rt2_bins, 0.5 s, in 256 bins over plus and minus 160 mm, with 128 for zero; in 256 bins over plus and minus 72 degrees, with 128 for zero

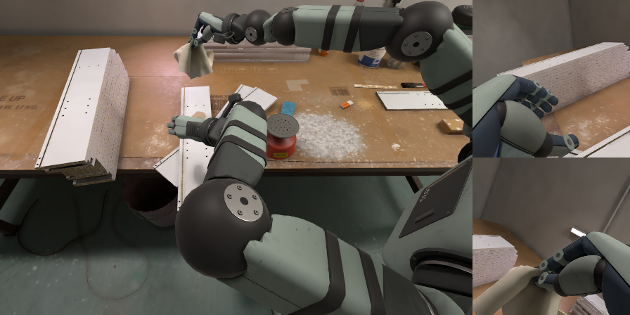R 777 6 1116, 55 38 -75, 84 -23 50, 0, tips 13 34 105, 22 40 105, 6 40 106, -9 36 47. L 657 151 989, 63 -32 -71, -64 -72 -26, 43, tips 13 -11 104, 18 -67 105, 4 -67 105, -10 -68 102. Camera 271 369 1428, 40 -43 -81, -72 -69 2

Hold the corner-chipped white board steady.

0 132 132 129 128 128 128 255 126 117 136 131 134 131 130 134 133 128 128 128 127 128 126 128 128 129 118 128 128 128 128 128 128 128 128 128 128 128 128
